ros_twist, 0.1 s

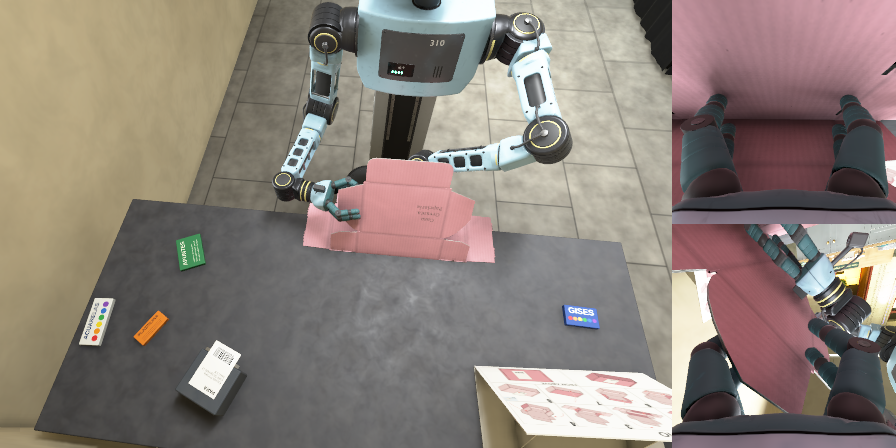R 406 -118 897, 18 98 6, -97 17 18, 50, tips 19 -33 131, 19 33 131, -19 33 131, -19 -33 131. L 427 49 775, 59 1 -81, -2 100 0, 112, tips 19 66 131, 19 -67 131, -19 -66 131, -19 66 131. Base. Camera 961 -89 1807, -47 -8 -88, -12 99 -3

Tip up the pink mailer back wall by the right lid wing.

right_twist: {linear: {x: 0.136, y: -0.006, z: 0.038}, angular: {x: -0.01, y: 0.65, z: 0.01}}
right_gripper: {position: 0.048}
right_thumb: {thumb_x: 0.000, thumb_y: 0.000, thumb_z: 0.000}
right_index: {index_x: 0.000, index_y: 0.000, index_z: 0.000}
right_middle: {middle_x: 0.000, middle_y: 0.000, middle_z: 0.000}
right_ring: {ring_x: 0.000, ring_y: 0.000, ring_z: 0.000}
left_twist: {linear: {x: 0.000, y: 0.000, z: 0.000}, angular: {x: 0.00, y: 0.00, z: 0.00}}
left_gripper: {position: 0.102}
left_thumb: {thumb_x: 0.000, thumb_y: 0.000, thumb_z: 0.000}
left_index: {index_x: 0.000, index_y: 0.000, index_z: 0.000}
left_middle: {middle_x: 0.000, middle_y: 0.000, middle_z: 0.000}
left_ring: {ring_x: 0.000, ring_y: 0.000, ring_z: 0.000}
cmd_vel: {linear: {x: 0.000, y: 0.000}, angular: {z: 0.00}}
